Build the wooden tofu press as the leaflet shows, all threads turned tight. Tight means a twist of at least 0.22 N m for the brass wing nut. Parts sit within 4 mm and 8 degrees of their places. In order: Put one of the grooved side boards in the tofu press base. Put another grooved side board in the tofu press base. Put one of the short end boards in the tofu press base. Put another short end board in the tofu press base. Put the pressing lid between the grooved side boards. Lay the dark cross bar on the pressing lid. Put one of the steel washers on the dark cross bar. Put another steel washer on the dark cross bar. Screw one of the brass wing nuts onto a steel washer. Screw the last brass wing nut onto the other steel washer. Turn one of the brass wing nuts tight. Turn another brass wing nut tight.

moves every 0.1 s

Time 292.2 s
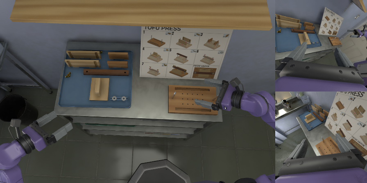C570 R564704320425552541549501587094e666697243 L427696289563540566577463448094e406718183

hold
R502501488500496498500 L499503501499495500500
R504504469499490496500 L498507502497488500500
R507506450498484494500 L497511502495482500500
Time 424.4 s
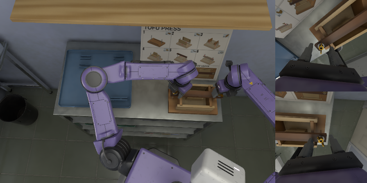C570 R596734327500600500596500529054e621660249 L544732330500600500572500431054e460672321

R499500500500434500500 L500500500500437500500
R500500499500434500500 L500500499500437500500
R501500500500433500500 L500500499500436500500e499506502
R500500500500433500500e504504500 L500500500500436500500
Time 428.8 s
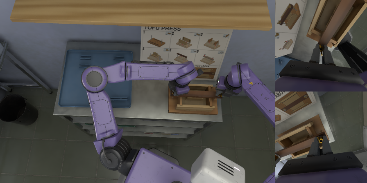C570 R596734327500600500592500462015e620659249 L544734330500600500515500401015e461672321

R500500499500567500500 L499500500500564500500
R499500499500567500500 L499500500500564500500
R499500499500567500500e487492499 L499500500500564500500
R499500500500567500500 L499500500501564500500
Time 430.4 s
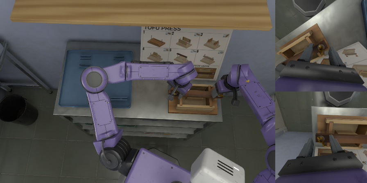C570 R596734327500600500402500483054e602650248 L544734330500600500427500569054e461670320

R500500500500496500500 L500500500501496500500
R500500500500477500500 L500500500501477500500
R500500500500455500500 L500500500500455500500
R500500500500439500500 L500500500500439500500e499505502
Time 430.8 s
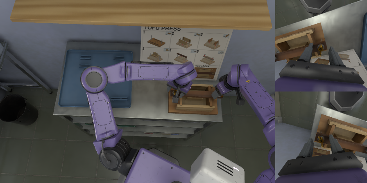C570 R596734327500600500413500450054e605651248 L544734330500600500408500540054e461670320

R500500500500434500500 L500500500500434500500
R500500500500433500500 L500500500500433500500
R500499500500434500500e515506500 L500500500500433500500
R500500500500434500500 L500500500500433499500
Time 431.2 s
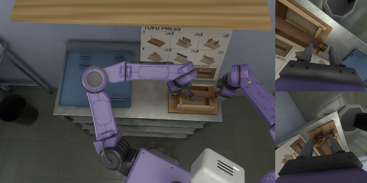C570 R596734327500600500468500405054e612654248 L544734330500600500405500469054e461672320

R500500500500434500500 L500500500500434500500
R500501500500433500500 L500500500500434500500
R500500500500433500500 L500500500500434500500
R500500500500433500500e509506501 L500500499501433500500
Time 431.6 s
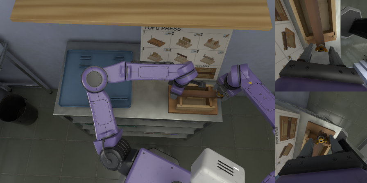C570 R596734327500600500558500418054e617657249 L544734330500600500469500405054e461672321

R500499500500434500500 L500500499500433500500
R500500500500434500500 L500500500500433500500
R500500500500434500500 L500500500500433500500
R501500500500433500500 L500500500500433500500
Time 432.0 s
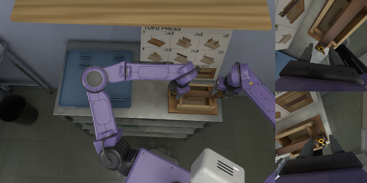C570 R596734327500600500599500487054e620659249 L544734330500600500550500413054e461673321

R500500499500433500500 L500500500501434500500
R500500500500433500500e505505500 L500499500501434500500
R500500500500434500500 L500499500500434500500
R499500500500434500500 L500500500500433499500
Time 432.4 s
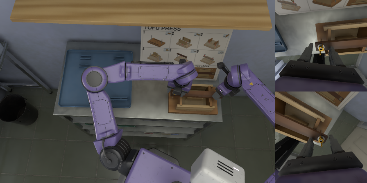C570 R596734327500600500576500565054e622662249 L544734330500600500597500478054e461674321

R500500500500433500500 L500500500500433500500
R500500500500433500500 L500500499500433500500
R500500500500433500500 L500500499500433500500
R500500500500434500500 L500500500500433500500e499507503
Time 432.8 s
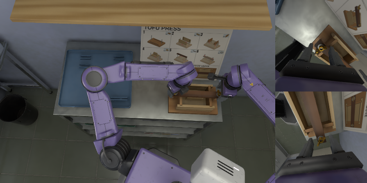C570 R596734327500600500503500600054e625664249 L544734330500600500582500558054e460675322

R500500500500434500500 L500500500500434500500
R500500500499434500500e501502501 L500500500500434500500
R500500499499433500500 L500500500500434500500
R500500499500433500500 L500500500500433500500
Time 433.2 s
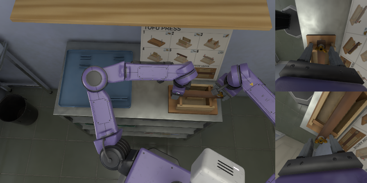C570 R596734327500600500428500569054e626665250 L544734330500600500513500599054e460677323

R500500500500437500500 L500500500500437500500
R500500500500457500500 L500500500500456500500
R500500500500478500500
R500500500500494500500 L500500500500494500500
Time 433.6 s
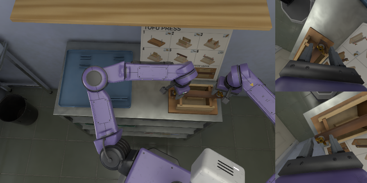C570 R596734327500600500404500527054e627666250 L544734330500600500464500593054e460678323

hold
hold
hold
R500499500500500500460 L500500500500500500460
R500499500500500500460 L500500500500500500460
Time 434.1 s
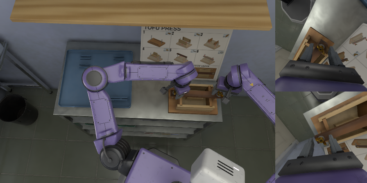C570 R596734327500600500404500527036e627666250 L544734330500600500464500593036e460678323

R500499500500500500464 L500500500500500500464
hold
hold
hold
R500500500500512500500 L500500500500512500500
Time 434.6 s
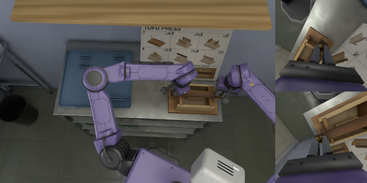C570 R596734327500600500404500527015e627666250 L544734330500600500464500593015e460678323

R500500500500532500500 L500500500500533500500
R500500500500551500500e496495499 L500500500500551500500
R500500500500560500500 L500500500500560500500
R500500500500562500500 L500500499500562500500
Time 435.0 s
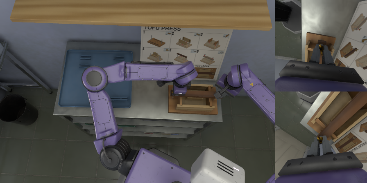C570 R596734327500600500430500571015e626665250 L544734330500600500515500599015e460677323

R500500500500562500500 L500500499500562500500
R500500500500562500500 L500500499500562500500
R500500500500562500500 L500500499500563500500
R500500500500562500500e495494499 L500500499500563500500
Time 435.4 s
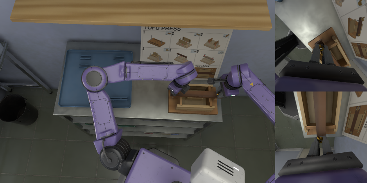C570 R596734327500600500500500600015e625664250 L544734330500600500580500560015e460675322

R500500500500562500500 L500500499500563500500
R500500500500562500500 L499500499500562501500
R500500500500562500500 L499500499500562501500
R500500500500562500500 L499500499500562501500
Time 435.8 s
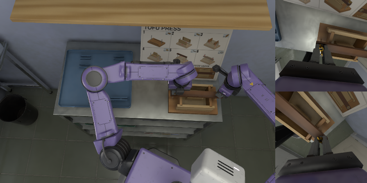C570 R596734327500600500570500572015e623662249 L544734330500600500599500486015e460674321

R500500500500562500500e493494499 L499500499500563501500
R500500500500562500500 L499500499500563501500
R500500500500562500500 L499500499500562501500
R500500500500562500500 L499500500500562501500
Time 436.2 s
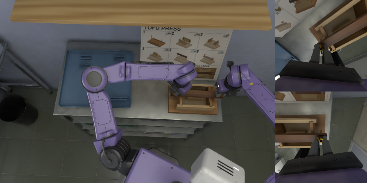C570 R596734327500600500599500512015e621660249 L544734330500600500568500427015e460673321

R500500500500562500500 L499500500500562501500
R500500500500563500500e490493500 L499500500500563500500
R500500500500563500500 L499500500500562500500
R500500500500562500500 L499500500501562500500
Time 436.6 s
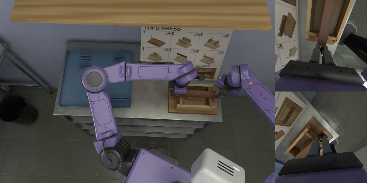C570 R596734327500600500573500432015e618658249 L544734330500600500487500401015e460672321

R500500500500562500500 L499500500501562500500
R500500500500562500500e487492500 L499500500501563500500
R500500500500562500500 L499500500500563500500
R500500500500562500500 L499500500500563500500
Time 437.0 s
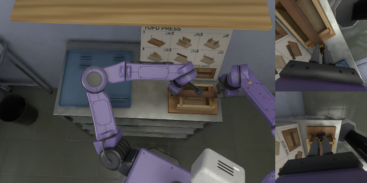C570 R596734327500600500504500400015e614655248 L544734330500600500421500438015e461672320

R500500500500562500500 L499500500501562500500
R500500500500562500500 L499500500501562500500
R500500500500562500500e483493500 L499500500500562500500
R500500500500562500500 L499500500500562500500
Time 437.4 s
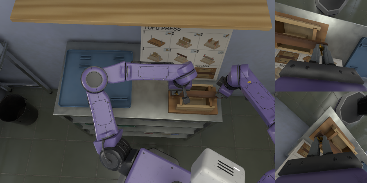C570 R596734327500600500433500425015e609653248 L544734330500600500401500511015e461671320

R500500500500562500500 L499500500500562500500
R500500500500551500500 L500500500500551500500
R500500500500530500500 L500500500500531500500
R500500500500512500539 L500500500500512500539
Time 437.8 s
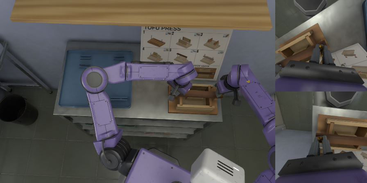C570 R596734327500600500402500480015e604651248 L544734330500600500427500568015e461671320

hold
hold
hold
R500500499500487500500 L500500500500487500500
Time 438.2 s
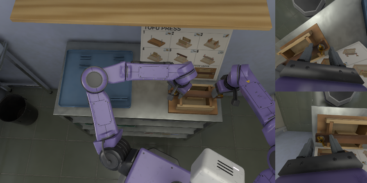C570 R596734327500600500402500482054e604651248 L544734330500600500428500569054e461671320

R500500499500465500500 L500500500500465500500
R500500499500445500500e514505501 L500500500500446500500
R500500500500436500500 L500500499500436500500
R500500500500434500500 L500500499500434500500
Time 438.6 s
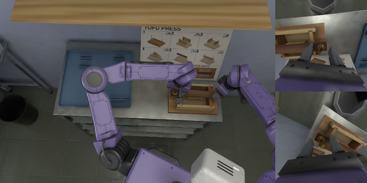C570 R596735327500600500426500433054e608652248 L544734330500600500402500522054e461671320

R500500500500434500500 L500500500500433500500
R500500500500434500500 L500500500500433500500e500504502
R500500500500433499500 L500500500500433500500
R500500500500433499500 L500500500500434500500
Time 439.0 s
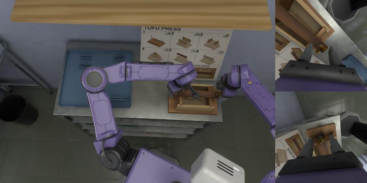C570 R596735327500600500500500400054e614656249 L544735330500600500419500442054e461672320

R500500500500433500500e510506501 L500500500500434500500
R500500500500434500500 L500499500500434500500
R500500500500434500500 L500500500500433500500
R500500500500434500500 L500500500500433500500
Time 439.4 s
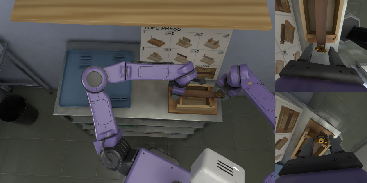C570 R596735327500600500574500433054e618658249 L544734330500600500488500401054e461672321

R500500500500433500500 L500500500500433500500
R500500500500433500500 L500500499500433500500
R500500500500433500500e506505501 L500500499500433500500
R500500500500434500500 L499500499500434500500e499505502
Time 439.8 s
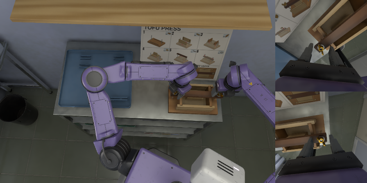C570 R596735327500600500600500510054e622661249 L544734330500600500566500424054e460673321

R500500500500434500500 L499500500500434500500
R500500500500434500500 L500500500500433500500
R500499500500433500500 L500500500500433500500
R500500500499433500500 L500500500500433500500
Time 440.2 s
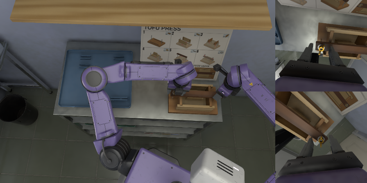C570 R596734327500600500560500580054e624663249 L544734330500600500600500498054e460675322

R500500499499433500500 L500500500500434500500
R500500500500434500500e503503501 L500500500500434500500
R500500500500434500500 L500499500500433500500
R500500500500433500500 L500499500500433500500
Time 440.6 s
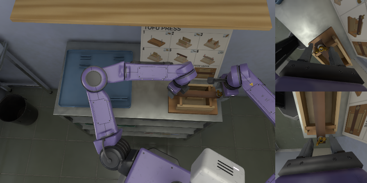C570 R596734327500600500492500600054e625664250 L544734330500600500577500564054e460675322

R500500499500433500500 L500500500500433500500
R500500500500433500500 L500500500500434500500
R500500500500434500500 L500500500500434500500
R500500500500446500500 L500500500500446500500e500505502
